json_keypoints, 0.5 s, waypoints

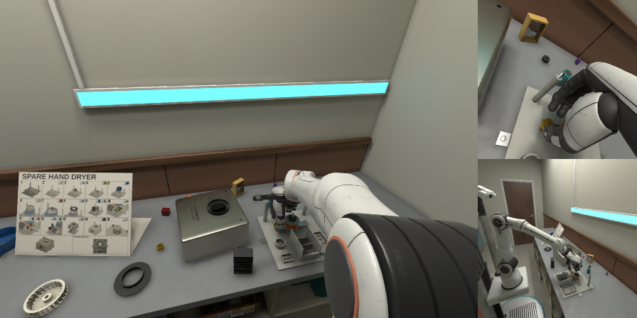R 567 -159 65, 0 -1 -100, 97 -26 0, 27, tips 21 42 177, 34 91 178, 9 90 178, -14 57 94, -30 56 85. Base. Camera 30 134 649, 86 -21 -47, -24 -97 0
{"arm": {"points": [567.3, -158.4, 184.7, 544.3, -152.9, 64.8, 589.6, -165.2, 64.7], "thumb": [21.3, 42.4, 176.8], "index": [33.7, 90.8, 177.7], "middle": [9.2, 90.5, 177.7], "ring": [-14.0, 56.9, 94.2], "little": [-29.9, 55.6, 84.8]}, "base": [0.0, 0.0, 0.000]}

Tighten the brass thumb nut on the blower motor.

{"arm": {"points": [563.0, -157.0, 175.0, 538.1, -158.7, 55.3, 585.4, -156.9, 54.7], "thumb": [21.4, 41.9, 176.9], "index": [33.8, 90.7, 177.7], "middle": [9.2, 90.7, 177.8], "ring": [-14.1, 57.0, 94.6], "little": [-29.5, 55.6, 84.8]}, "base": [0.1, 0.0, 0.000]}
